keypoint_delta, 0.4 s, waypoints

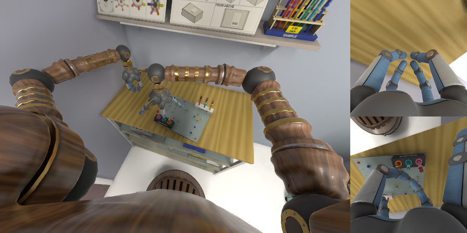R -80 612 435, 0 100 0, -19 0 98, 6, tips 0 -13 163, 138 0 165, 0 13 163, -132 0 169. L -301 656 679, 0 100 0, 87 0 -49, 19, tips 0 20 179, 20 0 179, 0 -19 179, -19 0 179. Base. Camera 1618, 0 84 54, 100 0 0

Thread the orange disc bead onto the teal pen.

R502520500497499507499499495t500502499i501500500m500496497r495500496 L500500500496500502504500498i500500500m500500500r500500500 B500500500
